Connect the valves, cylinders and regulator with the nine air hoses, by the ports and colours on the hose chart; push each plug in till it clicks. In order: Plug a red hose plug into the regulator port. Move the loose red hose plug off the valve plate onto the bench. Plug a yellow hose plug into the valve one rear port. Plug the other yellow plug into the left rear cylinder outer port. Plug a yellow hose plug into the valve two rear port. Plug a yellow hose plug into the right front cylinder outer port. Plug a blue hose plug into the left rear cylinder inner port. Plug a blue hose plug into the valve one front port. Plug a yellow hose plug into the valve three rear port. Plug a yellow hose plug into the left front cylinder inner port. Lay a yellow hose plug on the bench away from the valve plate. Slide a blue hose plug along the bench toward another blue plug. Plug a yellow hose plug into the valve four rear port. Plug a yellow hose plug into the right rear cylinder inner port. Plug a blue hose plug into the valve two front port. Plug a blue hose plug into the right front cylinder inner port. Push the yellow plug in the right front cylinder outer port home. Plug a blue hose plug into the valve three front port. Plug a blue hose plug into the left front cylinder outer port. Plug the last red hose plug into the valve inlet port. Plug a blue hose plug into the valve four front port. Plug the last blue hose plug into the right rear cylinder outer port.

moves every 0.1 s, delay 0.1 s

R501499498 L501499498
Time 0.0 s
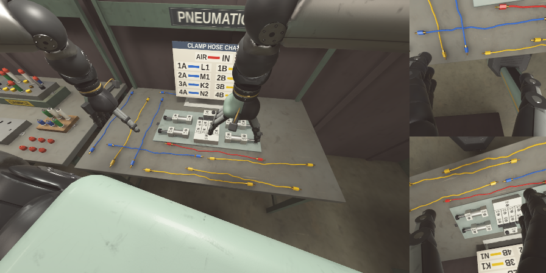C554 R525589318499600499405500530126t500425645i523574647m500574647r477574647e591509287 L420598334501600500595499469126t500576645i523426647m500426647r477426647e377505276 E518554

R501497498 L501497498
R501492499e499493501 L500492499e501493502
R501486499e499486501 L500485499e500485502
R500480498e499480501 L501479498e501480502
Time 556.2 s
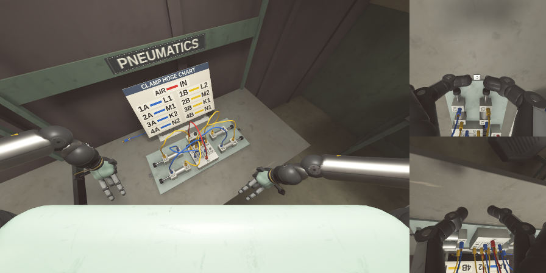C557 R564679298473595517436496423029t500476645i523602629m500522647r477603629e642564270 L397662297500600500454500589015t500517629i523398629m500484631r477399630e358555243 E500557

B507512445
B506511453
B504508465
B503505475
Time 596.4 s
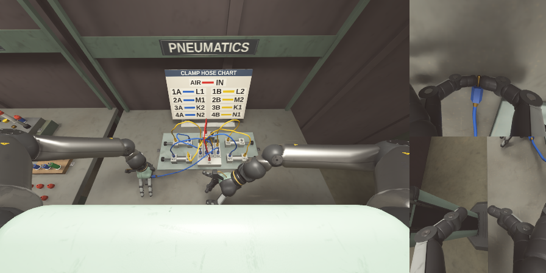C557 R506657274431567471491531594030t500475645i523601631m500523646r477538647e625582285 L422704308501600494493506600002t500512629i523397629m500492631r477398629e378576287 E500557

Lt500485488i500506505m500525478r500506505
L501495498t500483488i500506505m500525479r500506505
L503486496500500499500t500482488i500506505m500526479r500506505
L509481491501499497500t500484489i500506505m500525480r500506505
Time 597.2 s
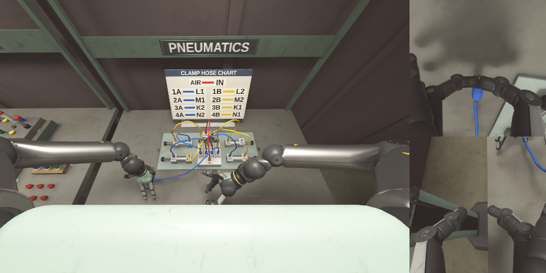C557 R506657274431567471491532594030t500475645i523601631m500523646r477538647e626582285 L430695299510599497489504599000t500510628i523409639m500494630r477411640e373573281 E500557

R472502500 L530491469504495489500t500495497i500497498m500510494r500499499
R459504501e466518526 L529491469503495489500t500497498i500494496m500506496r500497498
R455505502e461518527 L529491469503495489500t500499499i500492494m500503498r500497498
R455507503e460518524 L530491469503495488500i500494495r500497498
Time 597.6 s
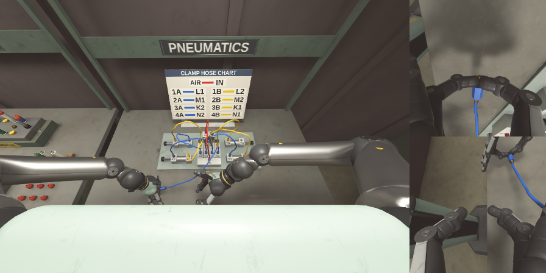C557 R493658275431567471491532594030t500475645i523601631m500523646r477538647e617587292 L444691287525597504482501598000t500510628i523407638m500494630r477408638e368574272 E500557

R458510504e460518519 L530491469503496489500t500498499i500495496r500496497
R460514507e461517515 L524492475502497491500t500496498m500506497r500497498
R462518511e461516512 L512496487
R464520513e463515509 Lt500495498m500507496r500499499
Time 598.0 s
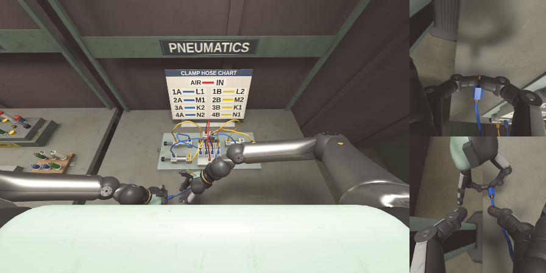C557 R475664277432567471491532594030t500475645i523601631m500523646r477538647e599595301 L455688276538592509477500597000t500511628i523404635m500494630r477405635e366576265 E500557

R465522514e463514507 Lt500495497i500499499m500508495r500498498
R473517510e471510504
R488507504e487504501 L501499499t500494496m500510494r500501501
Re498501500 Lt500493496m500511494r500504503
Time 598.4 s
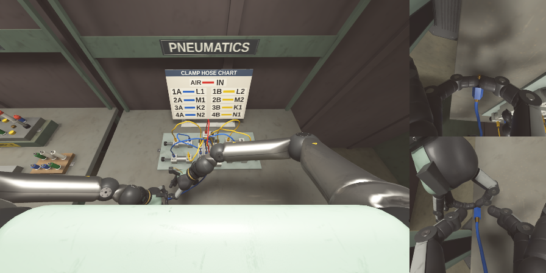C557 R462672282432567471491532594030t500475645i523601631m500523646r477538647e584601303 L455688276538592509477500597000t500510629i523405636m500494630r477403634e366576264 E500557

hold
Lt500492495i500498498m500512492r500501500
Lm500513492r500501500
Lt500491495i500498499m500513491r500502501
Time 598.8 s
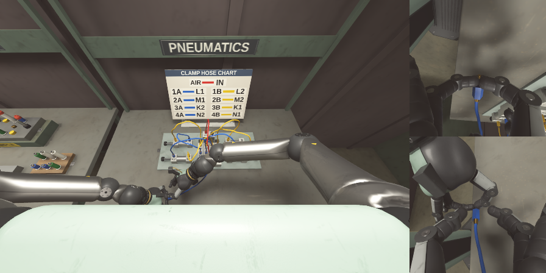C557 R461672282431567471491531594030t500475645i523601631m500523646r477538647e583601304 L455688276538592509477500597000t500510629i523407637m500494631r477407637e366576264 E500557

R500502498499501501500
R501510494497502501500 Lt500490494m500515490r500503502
R502517491496503501500
R502519490495503501500 Lt500490493i500501501m500516488r500502502
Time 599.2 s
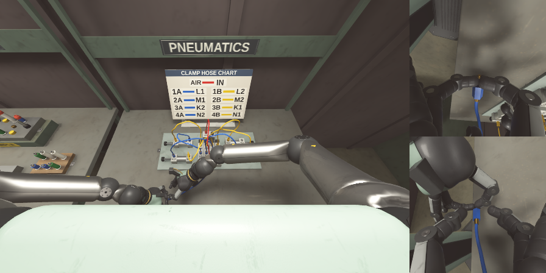C557 R462675281430565470492534594030t500475645i523601631m500523646r477538647e584603302 L455688276538592509477500597000t500510629i523405635m500494631r477409638e366576264 E500557

R502519491495504501500
R501518491495504501500e499509492 Lt500489492m500518487r500502501
R502516492496503500500e498507494
R502509495 Lt500488492m500519486
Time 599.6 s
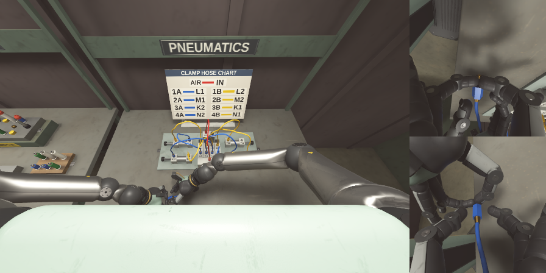C557 R462683277428563469497541591030t500475645i523601631m500523646r477538647e584608298 L455688276538592509477500597000t500510629i523406636m500494631r477412640e366576264 E500557

Lt500487491m500520485r500502501
R501499499500500500500
Li500501501m500521484r500502501
hold
Lt500486490i500502501m500522482r500502501
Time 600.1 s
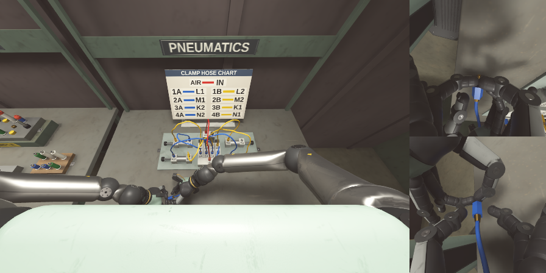C557 R462685277428562469498542591030t500475645i523601631m500523646r477538647e583609296 L455688276538592509477500597000t500510629i523406637m500494631r477414641e366576264 E500557

hold
Lt500485489i500501501m500523481r500502501
Li500504503m500524480r500502501
Rt500501500i500502498m500499500r500515501
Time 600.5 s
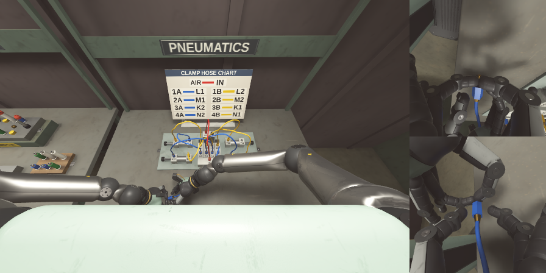C557 R462685277428562469498542591030t500475645i523601631m500523646r477538647e583609296 L455688276538592509477500597000t500510629i523408638m500494631r477416642e366576264 E500557

Rt500504500m500496500r500564482 Lt500484487i500501501m500525479r500502501
Rt500508500m500492500
Rt500510500m500490500r500543481 Lt500483487m500526478r500503502
Rt500503499m500496499r500514491
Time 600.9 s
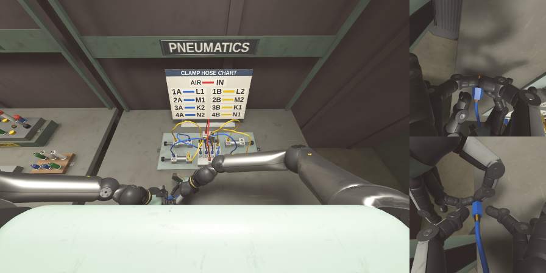C557 R462685277428562469498542591021t500479645i523600632m500518647r477595635e583609296 L455688276538592509477500597000t500510629i523410639m500494631r477418643e366576264 E500557

Rt500512495i500501499m500482492r500501500 Lt500482486m500527476r500503501
Rt500502500i500503497m500498500r500501499
Rt500503499i500503498m500496499 Lt500482485i500501500m500528475r500502501
Rt500515494i500501499m500478489r500499501
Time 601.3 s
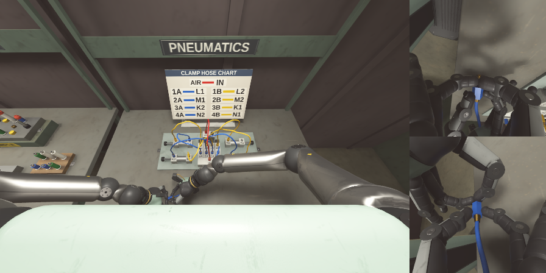C557 R462685277428562469498542591012t500484644i523599632m500513646r477601631e583609296 L455688276538592509477500597000t500510629i523410640m500494631r477421644e366576264 E500557

Rt500526486i500497502m500462475r500497503
Rt500530482i500494505m500458469r500494505
Ri500494505r500493506
Ri500494505r500493505
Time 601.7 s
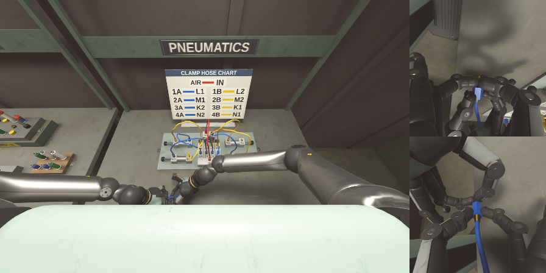C557 R462685277428562469498542591008t500486643i523597634m500511645r477596635e583609296 L455688276538592509477500597000t500510629i523416643m500494631r477422645e366576264 E500557

Ri500493505
Rr500495503
Rt500529484m500458470r500495503
Ri500497502r500495503
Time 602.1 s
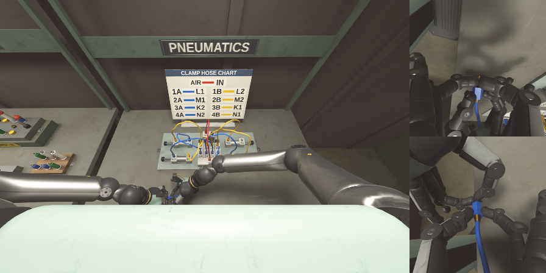C557 R462685277428562469498542591007t500486643i523590640m500511645r477589640e583609296 L455688276538592509477500597000t500510629i523416643m500494631r477422645e366576264 E500557

Ri500496502r500495503
R502498500
hold
Rt500529483i500496502r500498501
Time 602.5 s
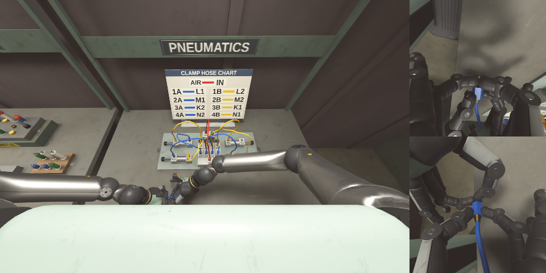C557 R462685277428562469498542591007t500486643i523585642m500511645r477584643e583609296 L455688276538592509477500597000t500510629i523416643m500494631r477422645e366576264 E500557

hold
Ri500496502
Lt500488492i500497498m500519487
Ri500497501r500498501 Lt500498499i500499500m500504498
Lt500501500m500500501
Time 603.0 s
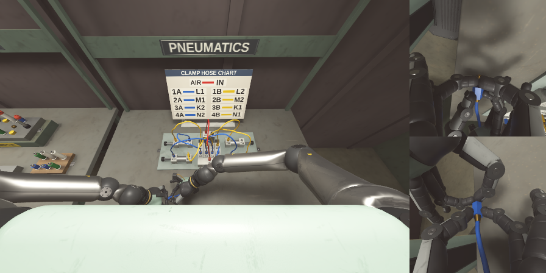C557 R462685277428562469498542591007t500486643i523581644m500511645r477582643e583609297 L455688276538592509477500597000t500510629i523416643m500494631r477422645e366576264 E500557

Ri500497501 Lm500499500
Lt500501500m500499500
Lt500501500i500501501m500499500
Lt500505500i500497498m500494500r500496498
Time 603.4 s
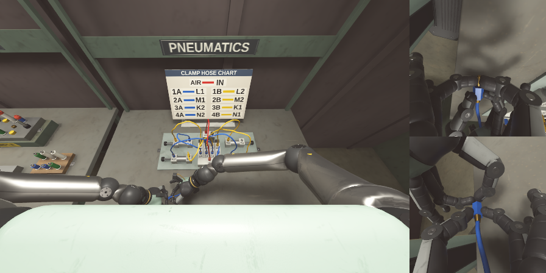C557 R462685277428562469498542591007t500486643i523578645m500511645r477581644e584609297 L455688276538592509477500597001t500511629i523415643m500493631r477422645e366576264 E500557

Lt500509499i500490493m500490499r500487493
Lt500510500i500489492r500484491
Lt500504500i500485489m500495500r500484490
Lt500499500m500499500r500488491
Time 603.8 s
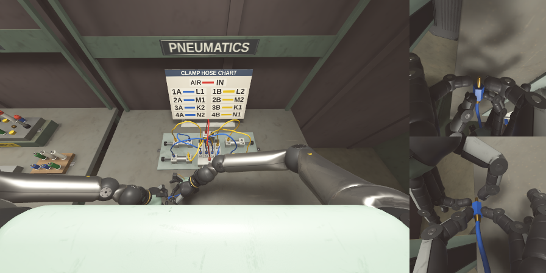C557 R462684277428562469498542591007t500486643i523578645m500511645r477581644e584609297 L455688276538592509477500597017t500519629i523410639m500484630r477409638e366576264 E500557

Lt500498500r500492493
hold
Li500496497r500497498
L498499499r500498498
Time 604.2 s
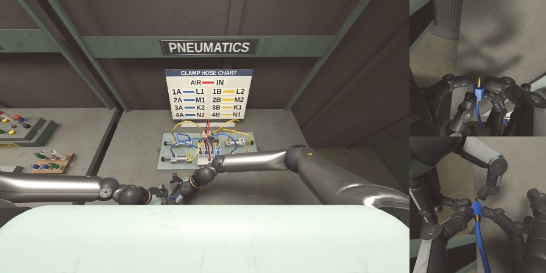C557 R462684277428562469498542591007t500486643i523578645m500511645r477581644e584609297 L455688276538592509477500597016t500518629i523400632m500484630r477402633e366576264 E500557

L491499497r500496496
R503499499 L483499497500499502500
R507496500501499501500 L477497499500500503500
R514493501505496501500 L471493502499500505500r500498499
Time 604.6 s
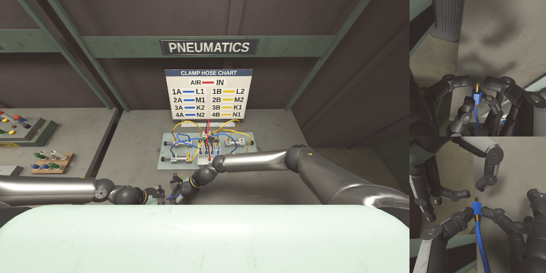C557 R463684277428562469497542591007t500486643i523578645m500511645r477581644e584609296 L450688276536593509476500597016t500518629i523399631m500484630r477399630e364574261 E500557

R522492502511490501500 L464488506498500509500
R529491502516485501500 L459485508498501511500
R534491503520481502500e520474512 L456484509498501512500
R536491503522479502500e520472512 L457484509497500512500
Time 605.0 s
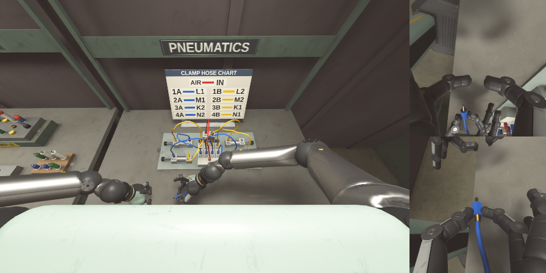C557 R473681278432567469481524595007t500486643i523578645m500511645r477581644e590603299 L433683278525597506477499597016t500518629i523399631m500484630r477397629e360566254 E500557

R537490503523477502500e519472511 L456484510497500512500
R536490502522476502500e519473509 L456484510497501513500
R536491502521476502500e517473507 L456484509497501513500
R536491503520475502500 L464486508498500510500
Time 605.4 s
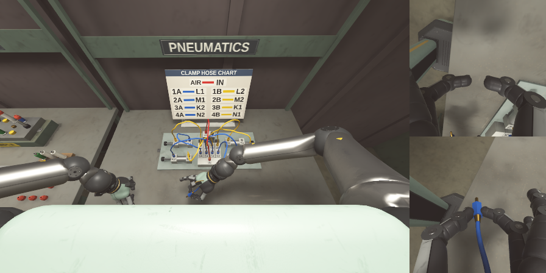C557 R488677280440574471449492586007t500486643i523578645m500511645r477581644e599591303 L413676282507600502478500598016t500518629i523399631m500484630r477397629e358559249 E500557

R537490504519474502500 L480492504499500506500
R537488505519475501500
R539487507518474502500
R540486508517473502500
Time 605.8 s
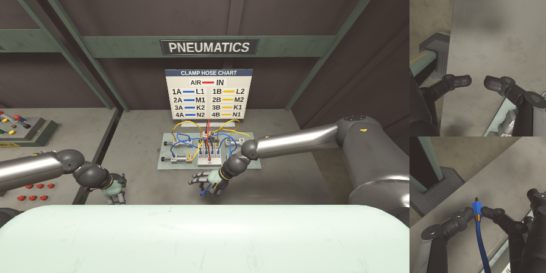C557 R504672283448581473422468554007t500486643i523578645m500511645r477581644e608580304 L405673284500600500478500598016t500518629i523399631m500484630r477397629e358557247 E500557

R541485509517473502500e520469495
R541484510516473502500e520468493
R540484510515473502500e520471490
R540484510515472502500e520471488
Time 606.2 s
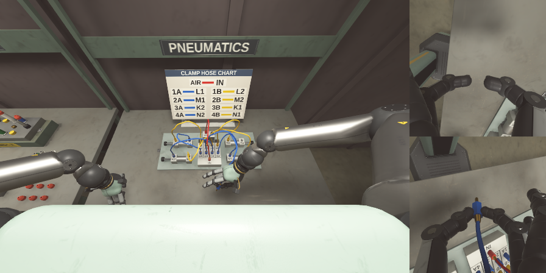C557 R522666288456586474410457510007t500486643i523578645m500511645r477581644e617567301 L405674284500600500478500598016t500518629i523399631m500484630r477397629e357557247 E500557

R540484510515471502500
R540483512514471502500
R539482516513471502500
R538480520513470502500
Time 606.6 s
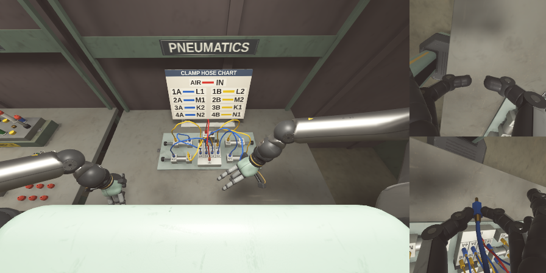C557 R541658295464590476421457457007t500486643i523578645m500511645r477581644e628553292 L405674284500600500478500598016t500518629i523399631m500484630r477397629e357557247 E500557

R536480523512471502500
R535479526511471502500e511487487
R535478527510470503500e507488489
R535479528510470503500
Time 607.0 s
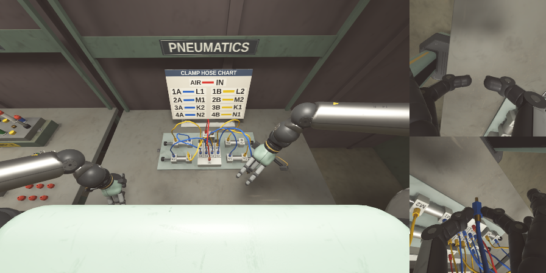C557 R555650304469592477446463424007t500486643i523578645m500511645r477581644e632547287 L405673284500600500478500598016t500518629i523399631m500484630r477397629e357557247 E500557

R535480530510470503500
R532483533510470503500
R528488540509470504500
R525492545509470505500e486488518
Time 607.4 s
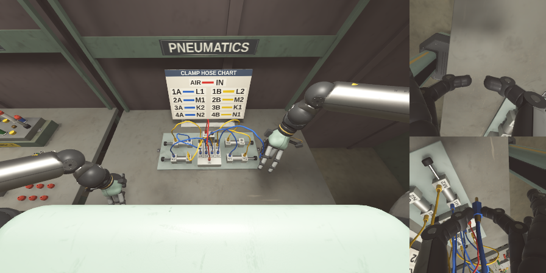C557 R569643319474594478487474404007t500486643i523578645m500511645r477581644e634542284 L405673284500600500478500598016t500518629i523399631m500484630r477397629e357557247 E500557

R522496549508471506500e480492525
R519500550508473506500e477500528
R514505549507475505500e474503531
R509509546507478504500
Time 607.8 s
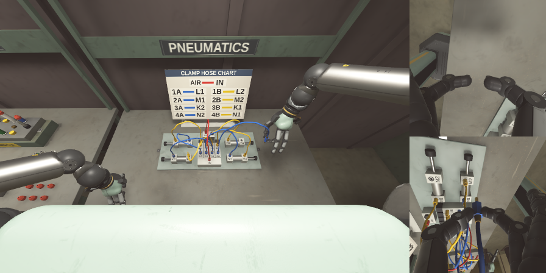C557 R579642340474594478530486406007t500486643i523578645m500511645r477581644e626539293 L405674284500600500478500598016t500518629i523399631m500484630r477397629e357557247 E500557

R503513542506483503500
R498517539504487503500e466518532
R495521538504489503500
R493524535503490502500
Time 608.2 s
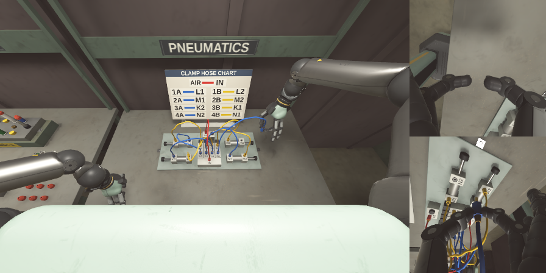C557 R579649359475594478553494415007t500486643i523578645m500511645r477581644e612543307 L405674283500600500478500598016t500518629i523399631m500484630r477397629e357558247 E500557

R490527529503491502500
R486531520503493501500
R482535505502496500500e474531509
R480536494e485531503
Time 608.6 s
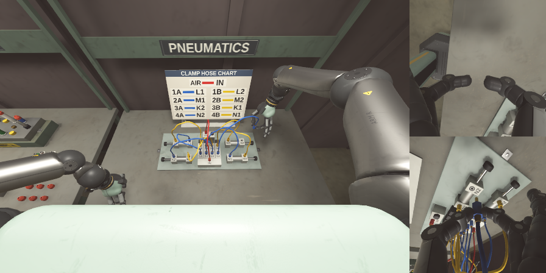C557 R574662370475594478563498423007t500486643i523578645m500511645r477581644e594554317 L405674283500600500478500598016t500518629i523399631m500484630r477397629e358557246 E500557

R479536488501500500500e492527499
R482532487e495520498
R485527486
R490516490
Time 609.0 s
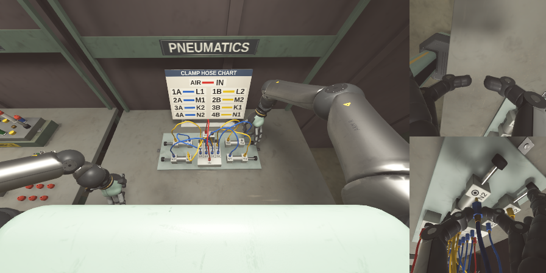C557 R565677366475594478564499423007t500486643i523578645m500511645r477581644e590565317 L405674283500600500478500598016t500518629i523399631m500484630r477397629e357557246 E500557

R495507494
hold
hold
hold
hold
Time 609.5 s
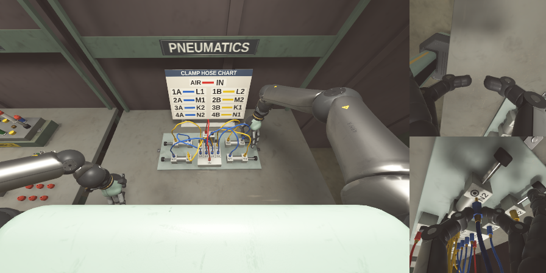C557 R563680364475594478564499423007t500486643i523578645m500511645r477581644e590567317 L405674283500600500478500598016t500518629i523399631m500484630r477397629e357557246 E500557

R500503500499500499500
R499506502498500498500
R499506501
R500503500
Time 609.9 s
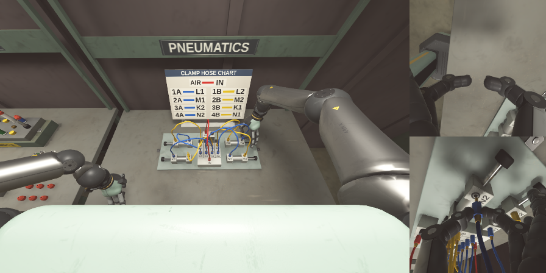C557 R563682365477594477564497423007t500486643i523578645m500511645r477581644e586569318 L405674283500600500478500598016t500518629i523399631m500484630r477397629e357557246 E500557

R501503498
R501504498
R501505498t500528484m500458469
R500504499
